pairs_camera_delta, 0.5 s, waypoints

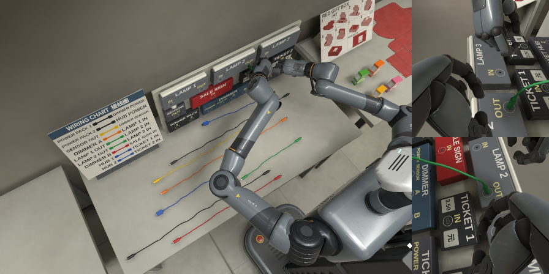R 338 -305 1303, -25 -23 94, -94 -17 -30, 12, tips 17 26 107, 26 66 109, 6 44 75, -13 40 67. L 200 -283 1190, -38 -33 87, -76 65 -8, 9, tips 17 -29 107, 25 -64 109, 6 -44 75, -13 -40 67. Base. Camera 1279, 0 -43 -90

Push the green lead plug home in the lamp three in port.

R: position x=+21 y=+65 z=+58 rotation rx=-20.1 ry=+8.3 rz=+26.4 grip=+1 thumb thumb_x=+0 thumb_y=+0 thumb_z=+0 index index_x=+0 index_y=+0 index_z=+0 middle middle_x=+0 middle_y=+0 middle_z=+0 ring ring_x=+0 ring_y=+0 ring_z=+0 | L: position x=+0 y=+0 z=+0 grip=+1 thumb thumb_x=+0 thumb_y=+0 thumb_z=+0 index index_x=+0 index_y=+0 index_z=+0 middle middle_x=+0 middle_y=+0 middle_z=+0 ring ring_x=+0 ring_y=+0 ring_z=+0 | base forward=+0 left=+0 turn_left=+0.0
